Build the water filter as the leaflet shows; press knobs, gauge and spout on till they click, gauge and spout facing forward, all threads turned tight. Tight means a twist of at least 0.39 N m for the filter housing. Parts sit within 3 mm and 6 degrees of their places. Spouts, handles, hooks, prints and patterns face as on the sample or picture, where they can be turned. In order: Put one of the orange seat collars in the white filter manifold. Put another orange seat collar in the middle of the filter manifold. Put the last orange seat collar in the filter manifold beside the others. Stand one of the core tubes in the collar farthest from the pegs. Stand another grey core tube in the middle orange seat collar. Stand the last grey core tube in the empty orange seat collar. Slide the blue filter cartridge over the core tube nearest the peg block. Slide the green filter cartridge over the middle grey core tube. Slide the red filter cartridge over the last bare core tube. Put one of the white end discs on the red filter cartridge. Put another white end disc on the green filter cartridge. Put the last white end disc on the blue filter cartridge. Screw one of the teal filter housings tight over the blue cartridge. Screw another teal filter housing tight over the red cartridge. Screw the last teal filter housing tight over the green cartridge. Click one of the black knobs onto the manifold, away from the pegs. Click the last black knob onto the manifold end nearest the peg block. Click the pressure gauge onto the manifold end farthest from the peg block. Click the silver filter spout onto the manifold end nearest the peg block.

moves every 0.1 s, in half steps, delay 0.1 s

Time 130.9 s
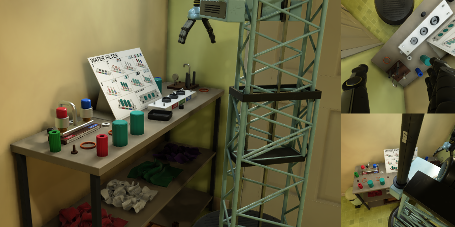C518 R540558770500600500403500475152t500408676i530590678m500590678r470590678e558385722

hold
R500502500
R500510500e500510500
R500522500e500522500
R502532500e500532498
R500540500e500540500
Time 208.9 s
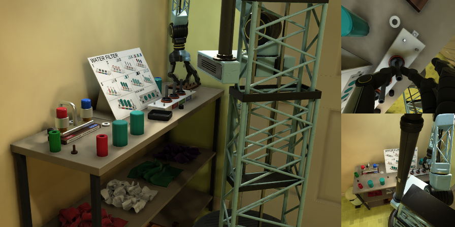C518 R519613747509600500599491509006t500485674i530594676m500514677r470595676e526440696

R502500498m500501500
hold
Rt500500499
Rt500497500i500502499m500502500r500502499
Rt500491501i500511495m500508500r500511495
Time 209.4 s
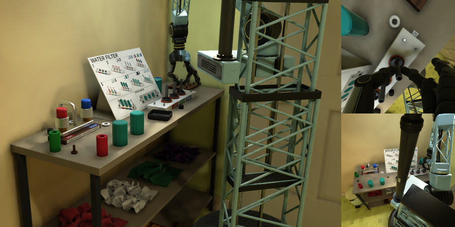C518 R519613747509600500599491509011t500482674i530594676m500517677r470595676e526440696

Rt500488501i500516491m500511500r500517491
Rt500491501i500520488m500507500r500517490
Rt500497501i500519488m500502501r500516489
R500492500t500497501i500514490m500503501r500513490
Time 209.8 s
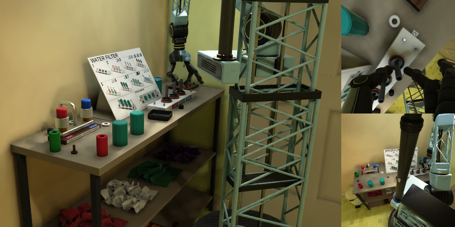C518 R519613746509600500599491509030t500472675i530609668m500526677r470610668e526440696

R500482500t500494501i500508494m500506501r500510492
R498460504502498500500t500491500i500504497m500509500
R495438509502494500500t500489500m500511500
R478440532506482503500t500488500m500511500
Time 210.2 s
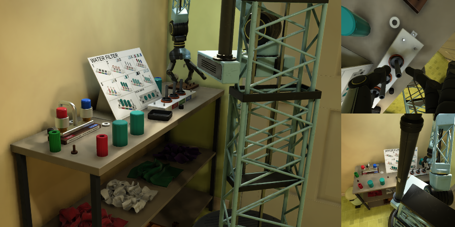C518 R519609747509600500599491510040t500467676i530624658m500531678r470623658e528438693

R458466566512464503500i500501499r500501499
R446492586513450506500i500501499
R444506588515444510500
R450506583517442514500
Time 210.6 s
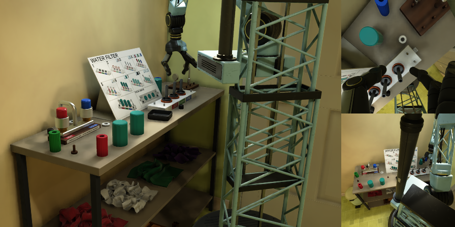C518 R511601759505600509594492532061t500457676i530623658m500541678r470624657e531435692

R455506577517442514500i500502498
R455508573514446516500e544516569
R458510570510450515500e548520574
R462508568510452517500e555524579
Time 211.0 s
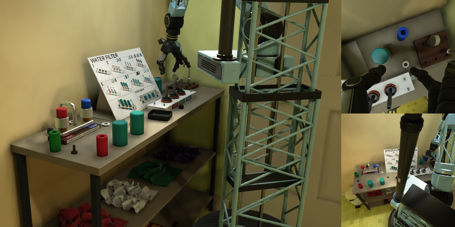C518 R502602774493598518576494564062t500456676i530623659m500542678r470625657e538438706

R462510570508454517500e559530585
R460516570506458517500i500503497e558540589
R462520564504466515500
R470524553503474512500
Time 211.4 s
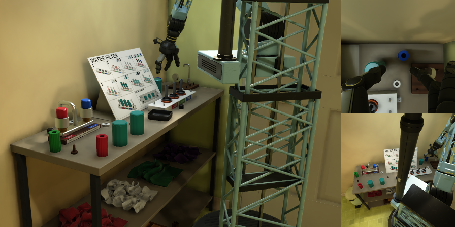C518 R493604789476595518550496586063t500456676i530623659m500542678r470625657e548445722

R480524536501486508500
R490524519500494504500
R495518506
R498510502
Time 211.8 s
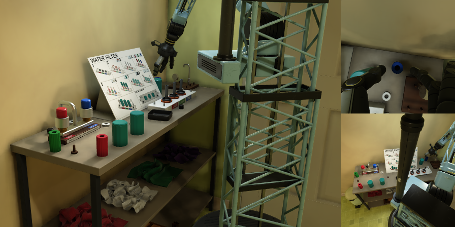C518 R487610799468594514535498594063t500456676i530622659m500542678r470625657e553453733

hold
hold
hold
R502508498t500503500i500502498m500497500
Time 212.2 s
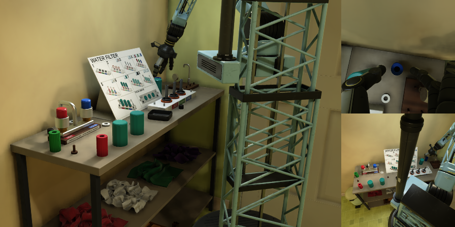C518 R487611800467593514535498594063t500456676i530622659m500542678r470625657e553454734

R500516498t500505500m500495500
R500524498m500495500
R500526500t500505500m500494500
R500528500502500500500t500505500m500494500
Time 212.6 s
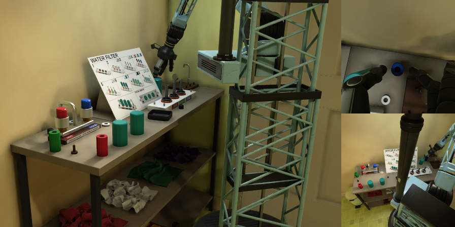C518 R487614799467593514535498594056t500459676i530621660m500538678r470625657e553456735

R500528500t500505500m500494500
R500524500t500505500m500494500
R500516500t500505500m500494500
R500510500t500505500m500494500
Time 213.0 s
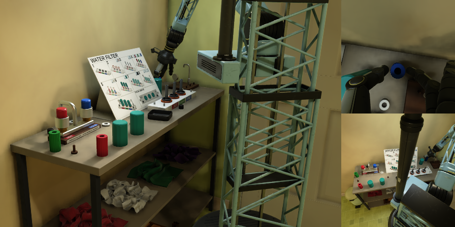C518 R487620799467593515535497594044t500464676i530621660m500531678r470625657e552460738

Rt500505500m500494500
Rt500501500m500494500
Rt500504499m500493498r500499501
Rt500508497i500499501m500487495r500494505
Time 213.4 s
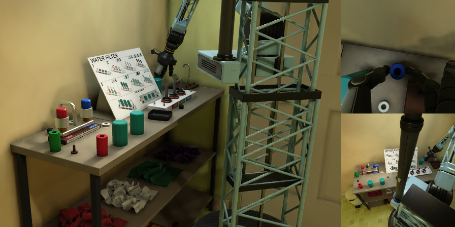C518 R487621799467593515535497594035t500467676i530621660m500526679r470625657e552461739

Rt500513496i500495504m500482493r500493506
Ri500492506m500483494r500492506
Ri500491506m500482494r500492506
R500498500i500492506r500492506
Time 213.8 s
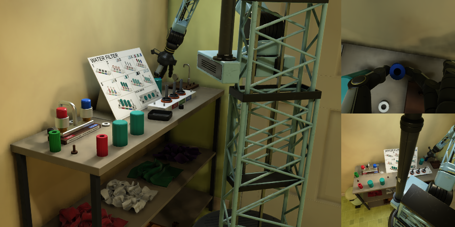C518 R487621799467593515535497594033t500469675i530615665m500525678r470617663e552461739

R500488500i500492505r500492505
R502474496500498500500i500492505r500492505
R515444488500488500500i500496503r500492505
R531420479500474500500i500495503r500492505
